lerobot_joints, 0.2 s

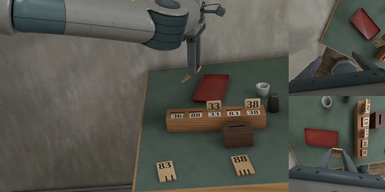R joints 69 27 -75 74 -106 90 -81, 700 -183 139, -4 4 -100, -82 -58 1, 44. L joints 64 15 -60 81 61 -106 55, 671 72 187, 0 0 -100, 0 -100 0, 128. Torso joints 784. Camera 29 -1060 650, 41 78 -48, 84 -53 -14
{"right_j1.pos": 69.5, "right_j2.pos": 27.4, "right_j3.pos": -74.7, "right_j4.pos": 74.5, "right_j5.pos": -105.8, "right_j6.pos": 89.9, "right_j7.pos": -80.5, "right_grip.pos": 34, "left_j1.pos": 64.1, "left_j2.pos": 15.2, "left_j3.pos": -60.3, "left_j4.pos": 81.4, "left_j5.pos": 60.6, "left_j6.pos": -106.2, "left_j7.pos": 55.2, "left_grip.pos": 100, "t1.pos": 784.1}

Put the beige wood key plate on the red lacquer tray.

{"right_j1.pos": 67.7, "right_j2.pos": 25.3, "right_j3.pos": -69.9, "right_j4.pos": 64.3, "right_j5.pos": -101.5, "right_j6.pos": 86.3, "right_j7.pos": -73.4, "right_grip.pos": 26, "left_j1.pos": 64.1, "left_j2.pos": 15.2, "left_j3.pos": -60.3, "left_j4.pos": 81.4, "left_j5.pos": 60.6, "left_j6.pos": -106.2, "left_j7.pos": 55.2, "left_grip.pos": 100, "t1.pos": 784.1}
